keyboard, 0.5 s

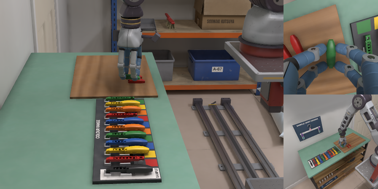R -27 445 1243, 0 100 0, -18 0 -98, 14, tips 19 -14 147, 18 16 146, -18 15 146, -18 -15 147. Base. Camera 511, 1 38 92, 100 -2 0

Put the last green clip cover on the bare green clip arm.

> a2 f14 s73 q14 x14
